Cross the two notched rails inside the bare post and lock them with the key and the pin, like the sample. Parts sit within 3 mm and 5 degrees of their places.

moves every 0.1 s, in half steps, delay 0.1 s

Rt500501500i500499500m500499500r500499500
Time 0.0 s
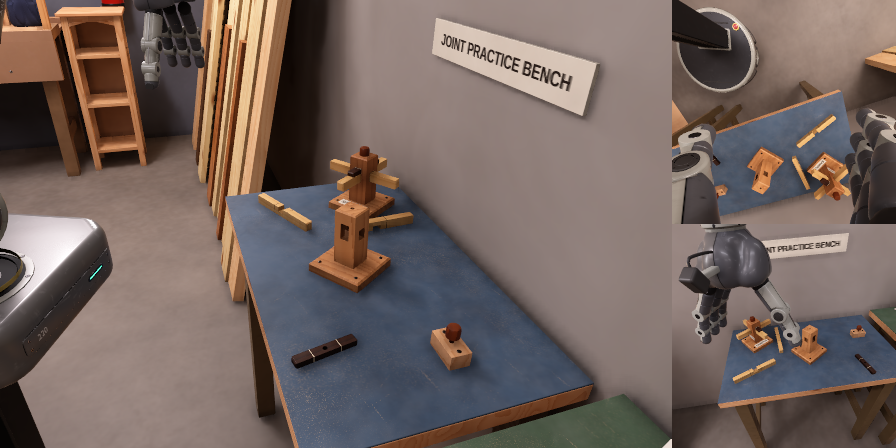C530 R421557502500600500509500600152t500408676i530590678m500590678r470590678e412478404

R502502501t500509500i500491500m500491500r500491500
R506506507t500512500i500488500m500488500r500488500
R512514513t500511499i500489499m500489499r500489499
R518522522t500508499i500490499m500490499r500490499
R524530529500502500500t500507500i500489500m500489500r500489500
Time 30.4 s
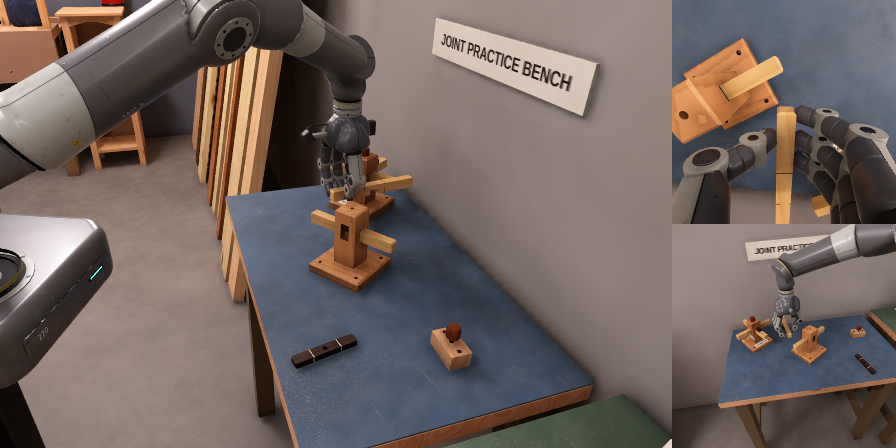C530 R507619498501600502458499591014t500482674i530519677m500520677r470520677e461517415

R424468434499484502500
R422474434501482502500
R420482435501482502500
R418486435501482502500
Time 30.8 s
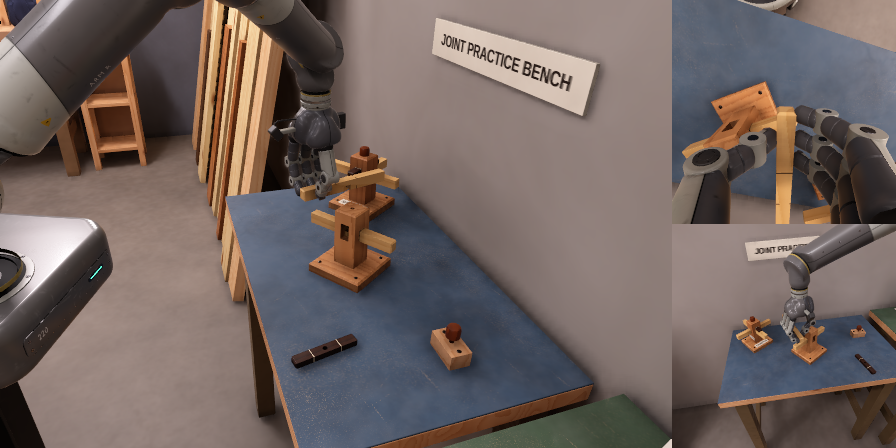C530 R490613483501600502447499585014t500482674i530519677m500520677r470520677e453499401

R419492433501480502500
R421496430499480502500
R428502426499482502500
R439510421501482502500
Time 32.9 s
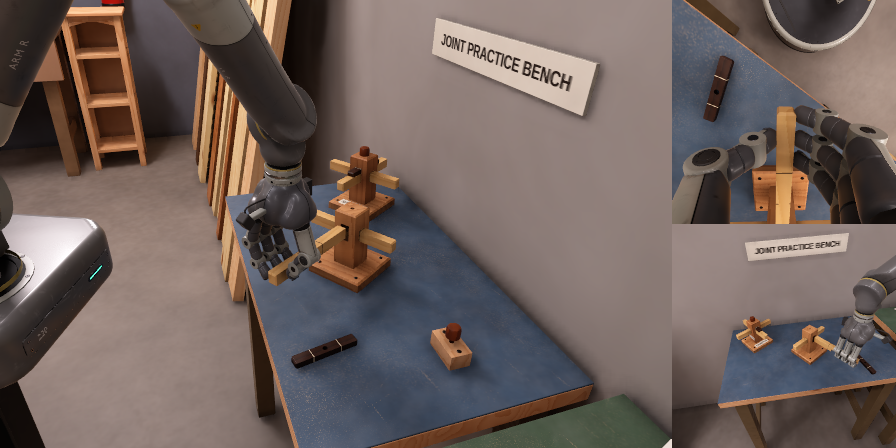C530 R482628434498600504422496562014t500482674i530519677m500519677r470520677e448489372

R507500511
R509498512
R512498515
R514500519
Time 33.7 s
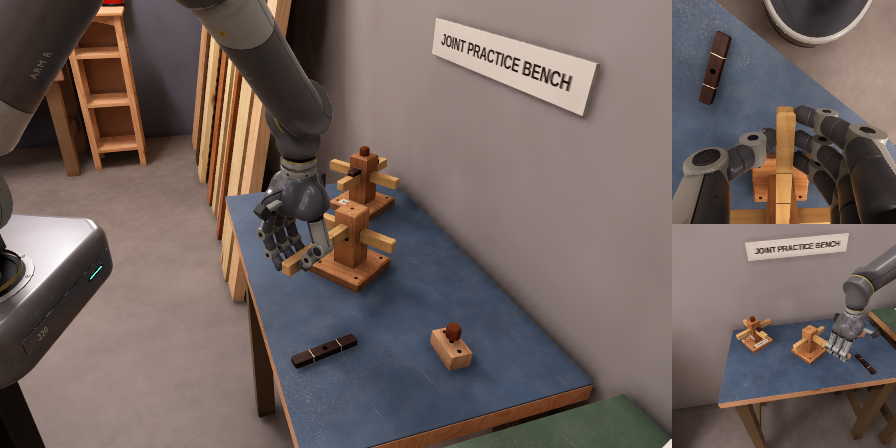C530 R489628442498600504422496562014t500482674i530518677m500519677r470520678e453494376

R529500538
R529500538
R528498536
R526498534
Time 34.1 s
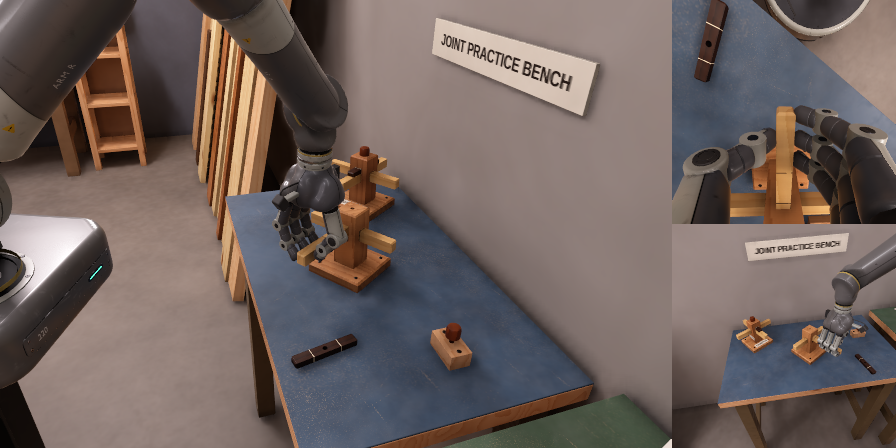C530 R495628451498600504422496562014t500482674i530518677m500519677r470520678e458499381

R522500529
R519500526
R516498522
R513500517
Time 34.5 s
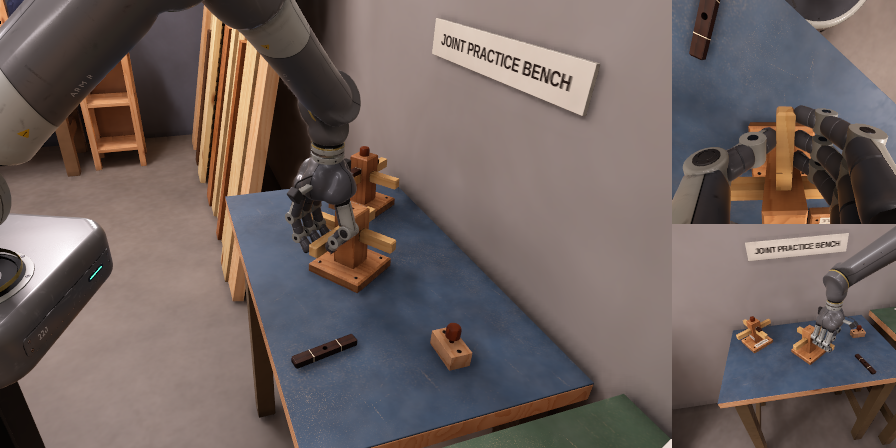C530 R499628457498600504422496562014t500482674i530518677m500519677r470520678e461501384

R510502514501500498500
R509502512503500497500
R506502509503500497500
R504502505503500497500
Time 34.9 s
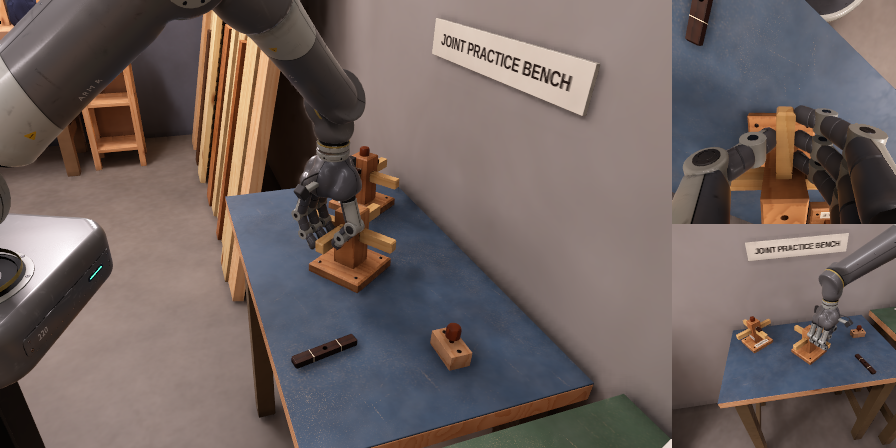C530 R502628461499600505422496562014t500482674i530518677m500519677r470520678e462503386

R503502503
R503502503502500499500
R503502503502500499500
hold
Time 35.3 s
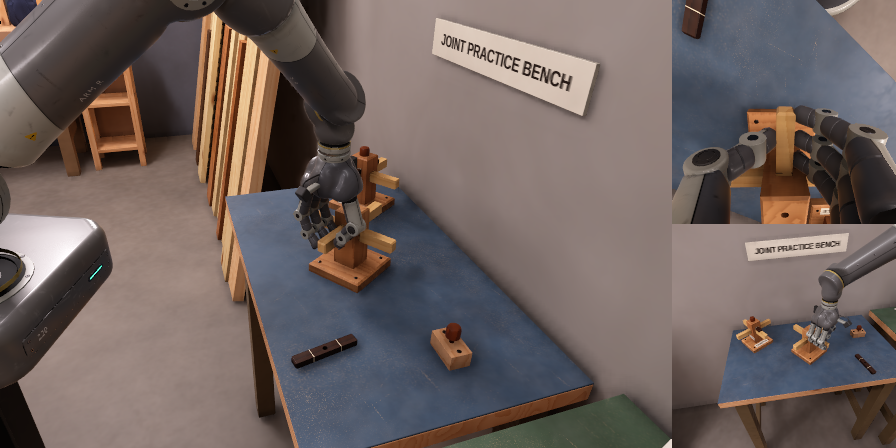C530 R503629461500600506422496562014t500481674i530518677m500519677r470520678e462504386

R501500502
R501502502500500500500
R502504501498500501500
R502506501497500503500
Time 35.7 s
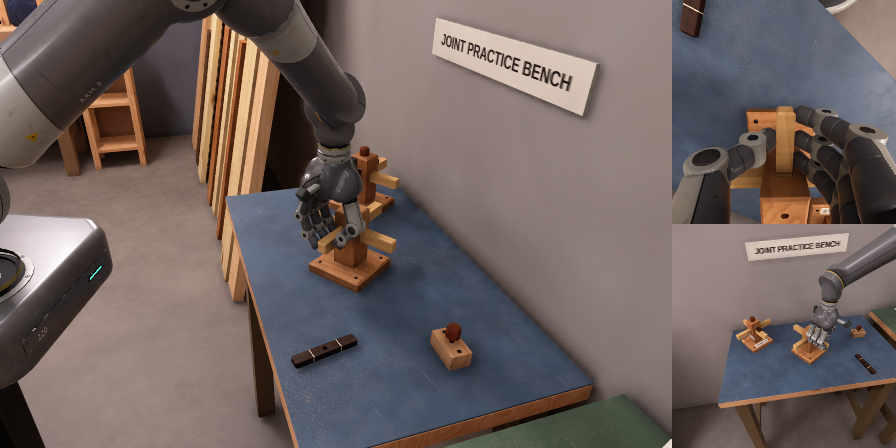C530 R503629461500600506422496562014t500481674i530518677m500519677r470520678e463504387

R500508500
R500506500498500501500
R500504500
hold
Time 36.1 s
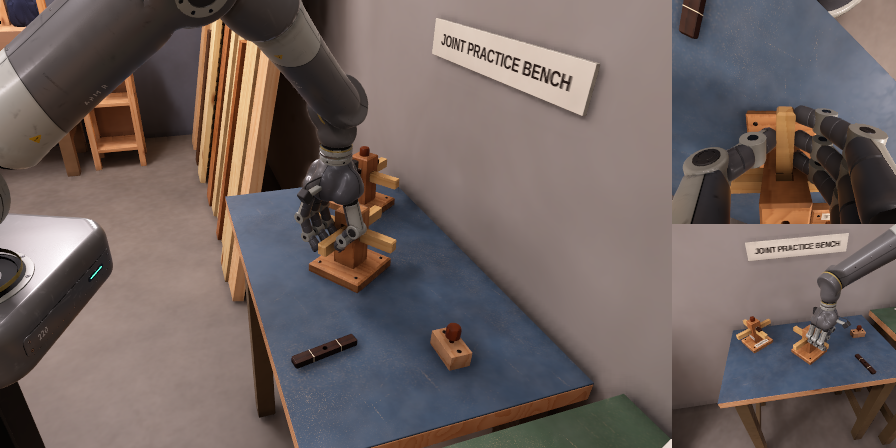C530 R503631462499600504422496562014t500481674i530518677m500519677r470520678e464506388

hold
R500500500
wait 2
R500500500499500502500t500511497i500496499m500494498r500495498
Rt500492506i500518506m500511504r500515506
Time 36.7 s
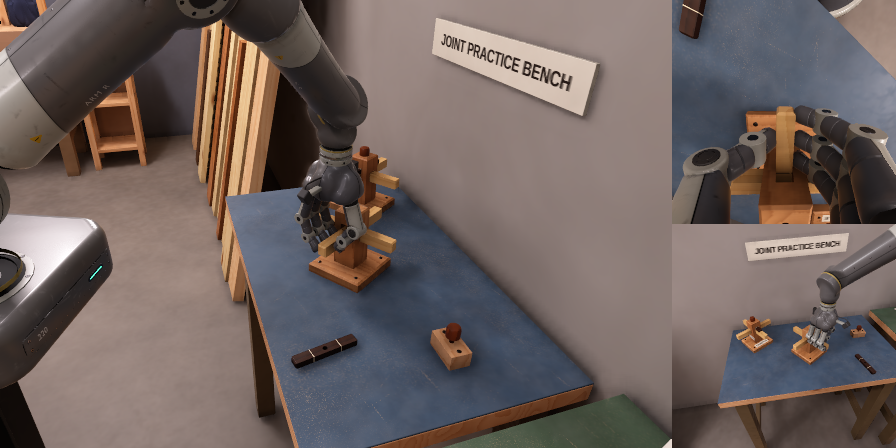C530 R503631462499600504422496562014t500481674i530518677m500519677r470520678e464506388

R500500500500500500500t500460510i500568502m500541508r500560504
Rt500436505i500596484m500555504r500590488
Rt500440499i500583475m500549499r500580478
Rt500457492m500533494r500544481
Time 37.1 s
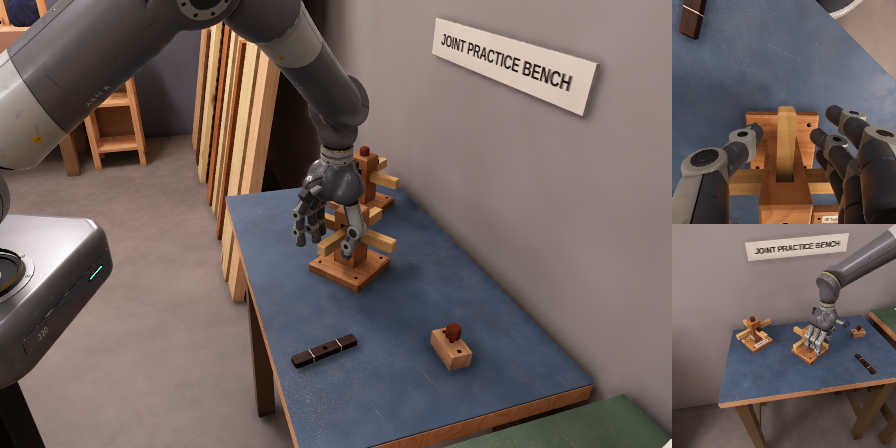C530 R503631462498600504422496562077t500452684i530576682m500553685r470571684e464506388

Rt500478493i500518487m500521494r500516490
Rt500487495i500507494r500512491
Rt500493497i500504497m500507498r500510492
R499498498t500504499m500492500
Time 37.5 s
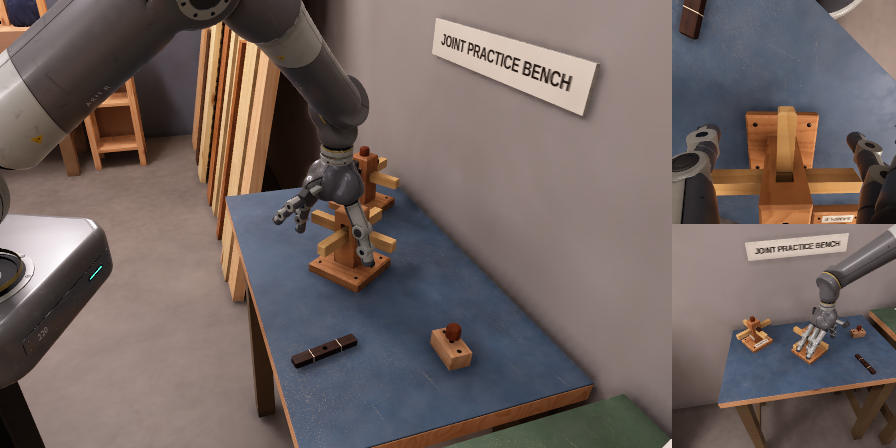C530 R503631462498600504422496562152t500410677i530623658m500589678r470620661e464506388

R499496496t500510499m500487500
R496492493t500511499m500488500
R495490489t500510499m500489499
R493488481t500508500m500489500
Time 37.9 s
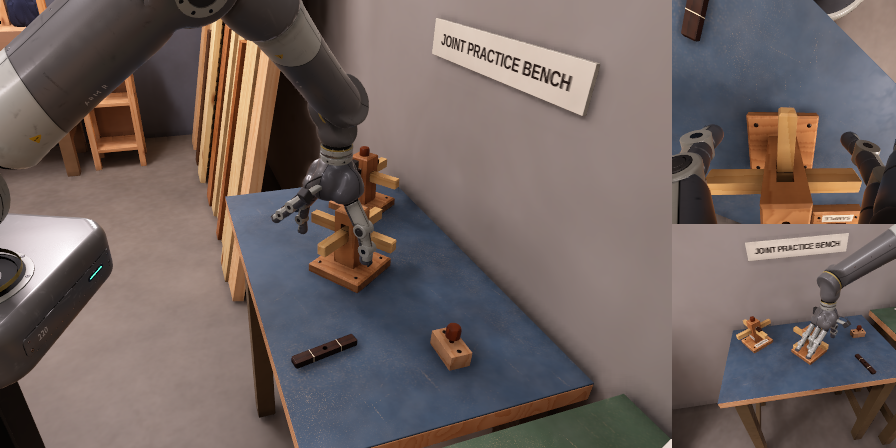C530 R503630461498600504422496562136t500418676i530625657m500577678r470625657e463505388

R492488471500502500500t500507500m500488500
R489492461500504500500t500507500m500488500
R486498456500504500500t500507500m500488500
R487502454500506500500t500508500m500488500
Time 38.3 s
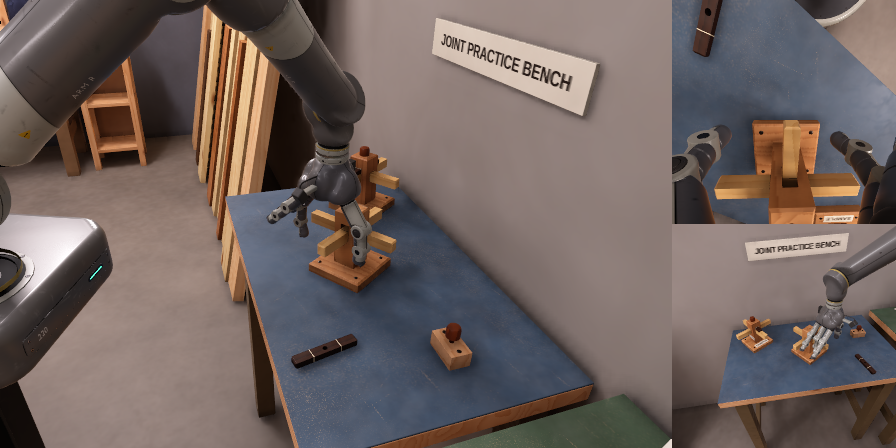C530 R500628453498600504423496563111t500428676i530625657m500562678r470625657e459500382

R486504450498510501500t500508499m500488500
R486508448498510501500t500509500m500488497
R488510447498512501500t500509500m500488492
R488512449498512501500t500510500m500487486
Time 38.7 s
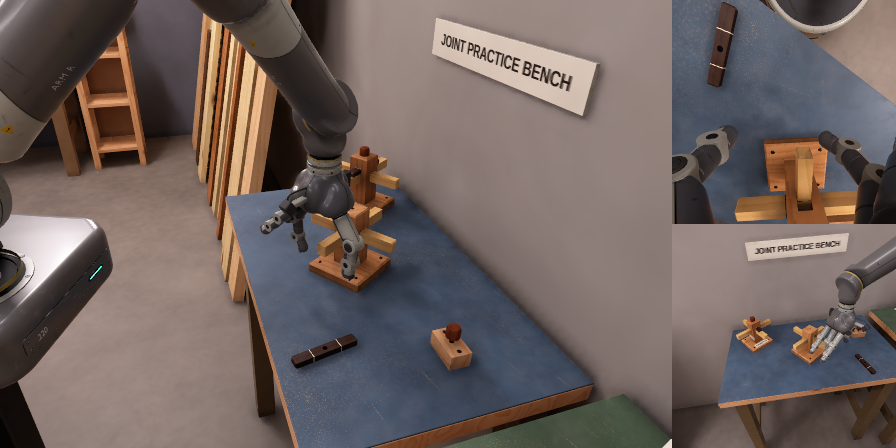C530 R497629442499600503427497569087t500436676i530625657m500547676r470625657e456496377

R488514449498512501500t500510500m500488485
R488514449498512499500t500510500m500489490
R486516450498512499500t500509498m500490495
R487516452498512501500t500512491m500498499
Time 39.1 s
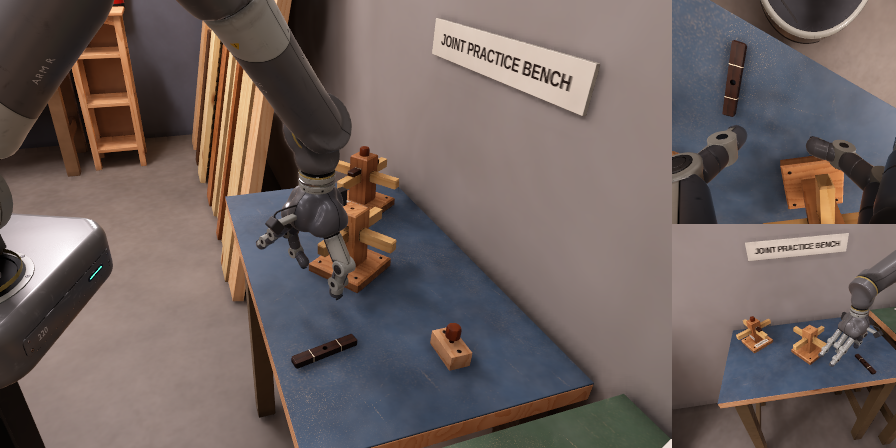C530 R495632431500600502434498575061t500447676i530625657m500531661r470625657e453493373

R489518453500514500500t500512487m500496500
R491520453500512500500t500512484
R489522451498512501500t500511489
R489522453498512501500t500509494
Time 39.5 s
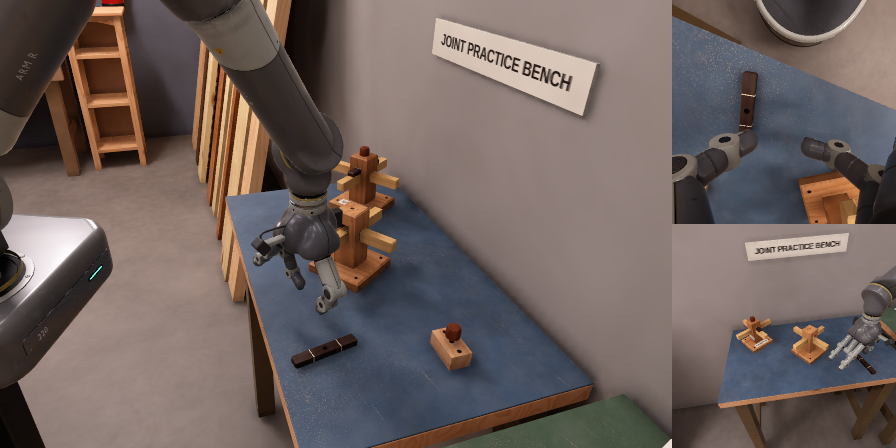C530 R493636422500600502441498581043t500461664i530625657m500527660r470625657e452492370

R490522457498510499500t500507498
R491524459498508499500t500495504m500497499
R492524463498506501500t500499502i500497503m500490496r500497503
R493522469500506500500t500503500i500499500m500500499r500499500
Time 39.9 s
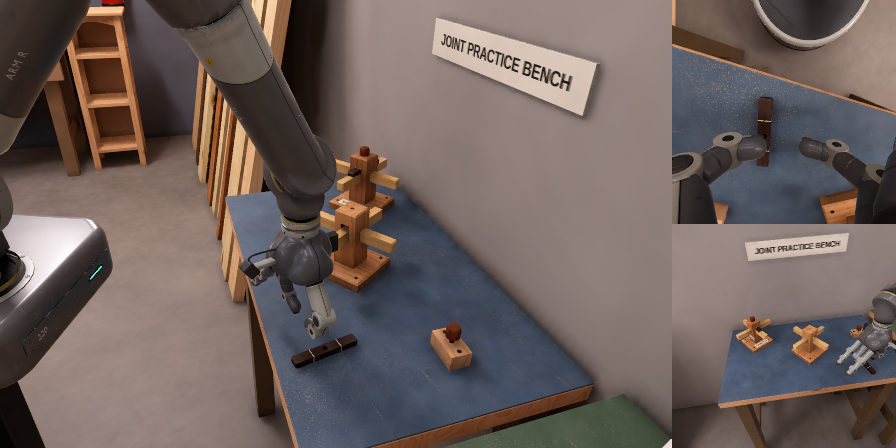C530 R490642411500600500448500586034t500467659i530625657m500525660r470625657e452492368

R495522474i500500499m500503501
R492520479i500502498r500502498
R496520485
R497518490
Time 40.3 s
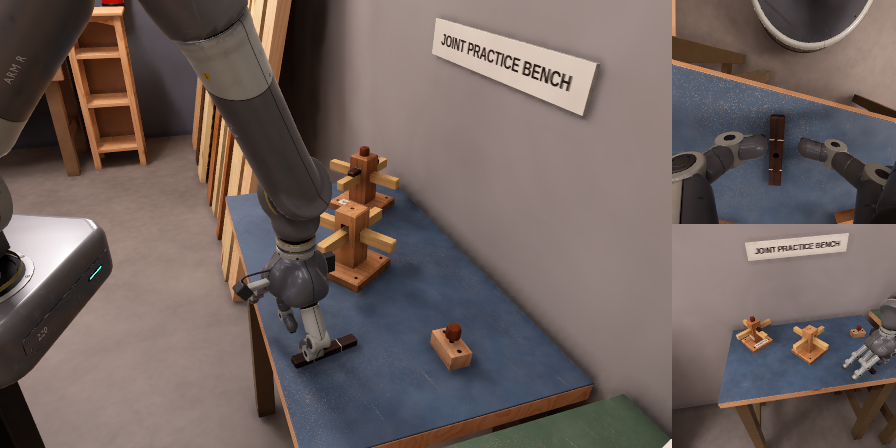C530 R489646406500600501450500587031t500471658i530624657m500525660r470624657e453493367

R498514494
R499510496
R499506498
R500504500
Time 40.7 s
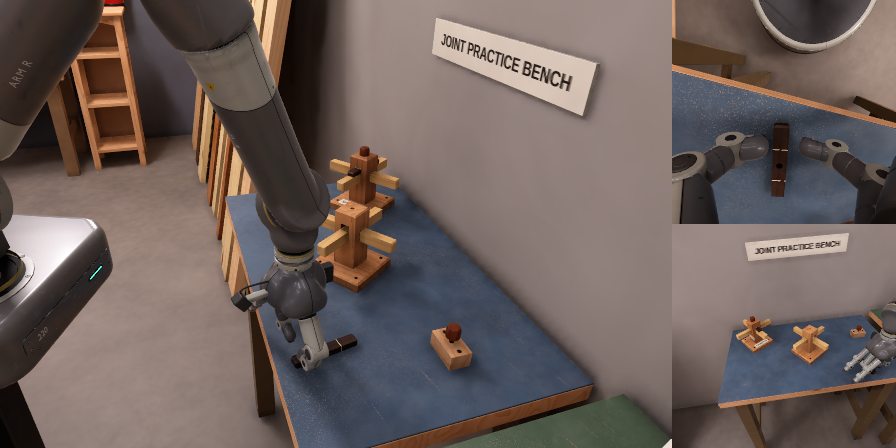C530 R488650404500600500450500587031t500472658i530625657m500526660r470625656e455495368

hold
hold
hold
R501510496498502501500
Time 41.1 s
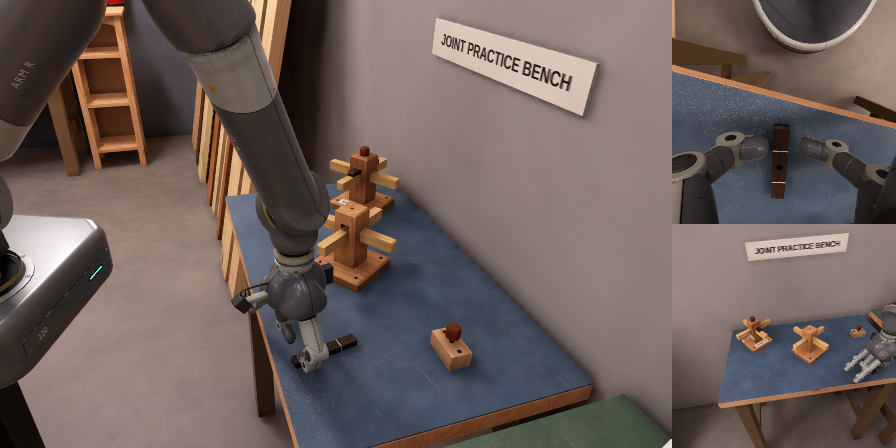C530 R488650404500600500450500587031t500472658i530625657m500526660r470625656e455495368

R501520496
R499522498
R500520500500502500500
R500520500
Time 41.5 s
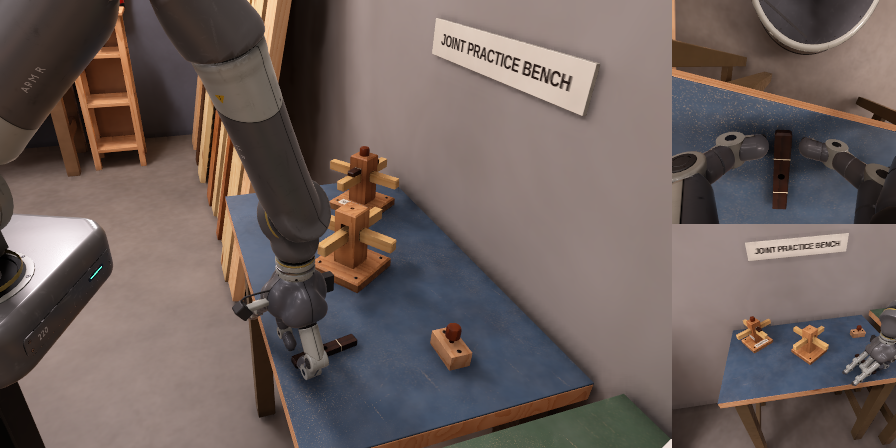C530 R488654404500600500451500587031t500472658i530625657m500526660r470625656e458497369

R500516500
R500510500
R499506498
hold
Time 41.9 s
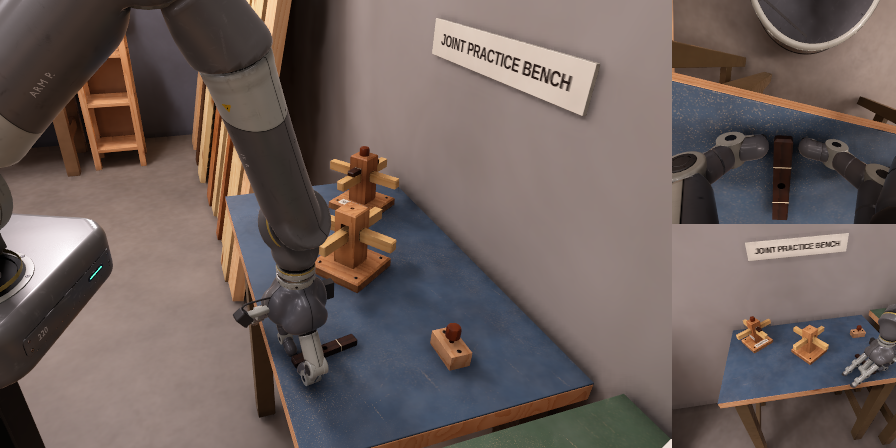C530 R489657404500600500452500587031t500472658i530625657m500526660r470625656e460500371

hold
Rt500504500m500496500
Rt500505500m500495500
hold
Rt500503500m500496500
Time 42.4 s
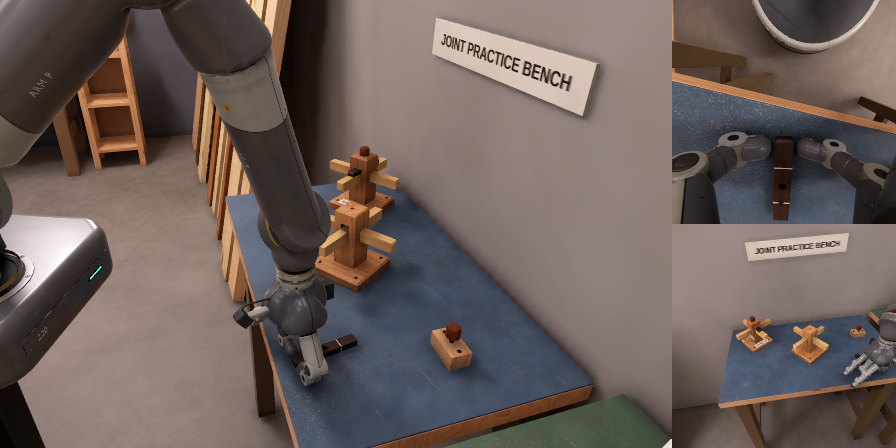C530 R489657403500600500452500587023t500476657i530625657m500522659r470625656e460500371

Rt500502501m500496501
Rt500502500m500496500
Rt500503500m500496500
Rt500504500m500495500
Rt500501499i500499501m500498499r500499501
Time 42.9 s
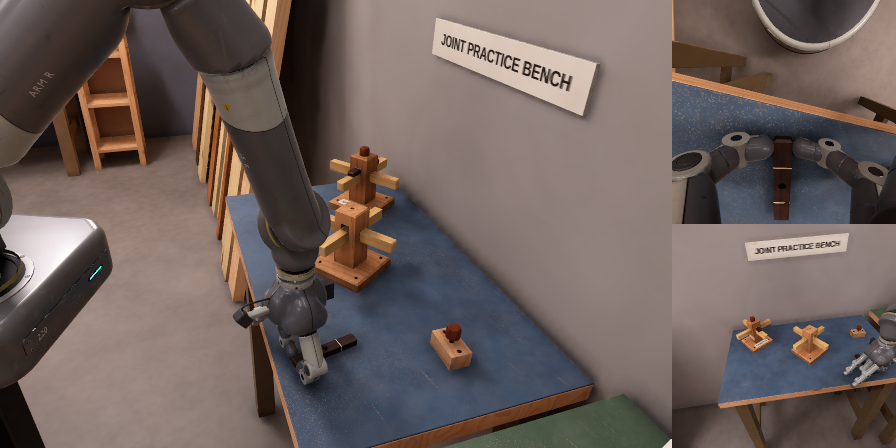C530 R489657403500600500451500587016t500478658i530625657m500518660r470625656e460500371

Rt500503498i500494505m500494497r500494505
Rt500505497i500493506m500490495r500493506
Ri500493506m500490495r500493506
Rt500506497i500492506m500489495r500492506
Rt500507498i500492506
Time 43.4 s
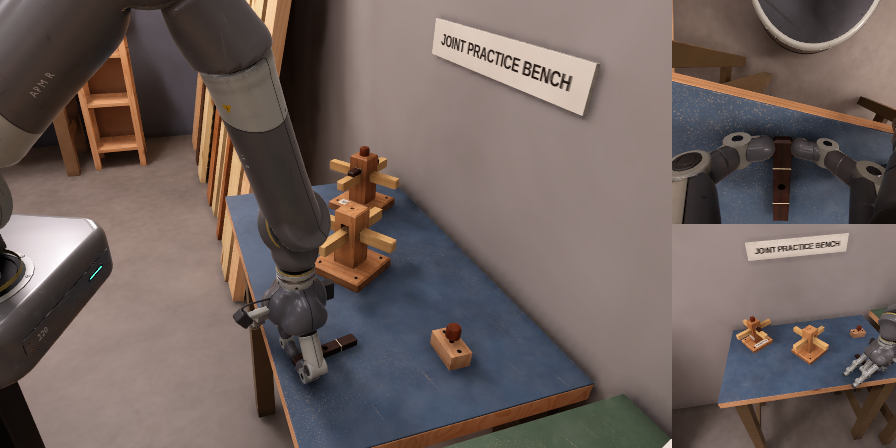C530 R489658404500600500451500587015t500478657i530619662m500517659r470621660e460500371

Ri500492506r500492506
Ri500492505r500492506
Ri500492505
R500500500t500506497i500492505r500492506
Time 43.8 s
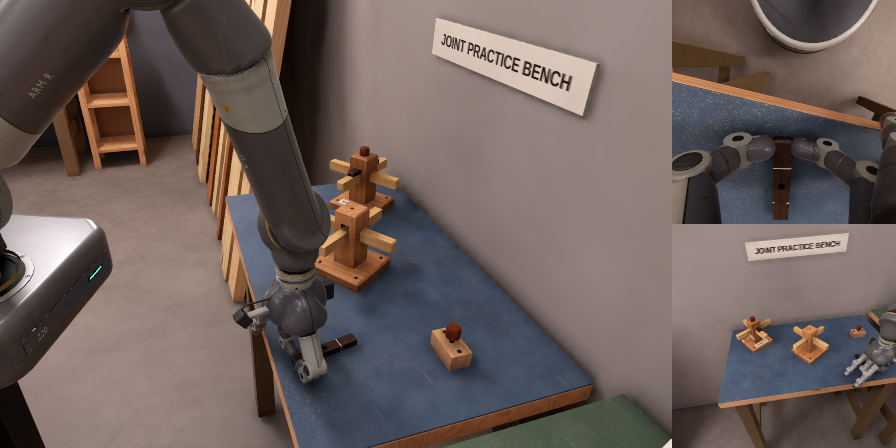C530 R489657404500600501451499587014t500479657i530608670m500517659r470618662e460500370

R500488500i500492504
R500472500
R500448515498496499500r500492505
R498428532500492500500i500496502r500492505
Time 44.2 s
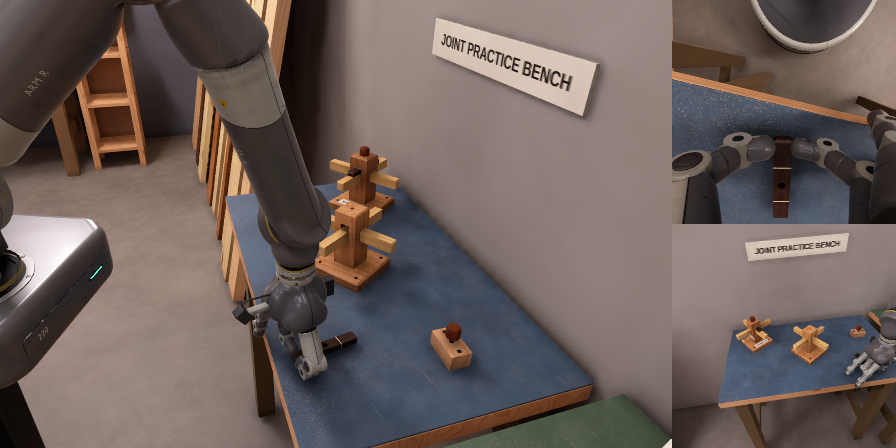C530 R488653404500600500451500587014t500479657i530599675m500517659r470611668e456496369

R496422555500482500500i500496502r500492505
R498426575500474500500r500492505
R498436590502468499500r500493504
R497446594502466499500
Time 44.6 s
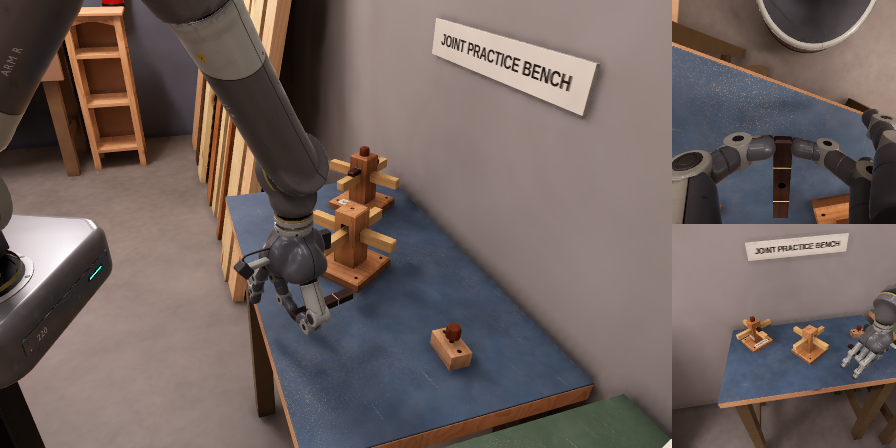C530 R488638415501600500440500580014t500479657i530595676m500517659r470603673e449490370

R501458593502470499500
R504470590502476499500
R507486577502484499500e523518523
R510496559502492499500
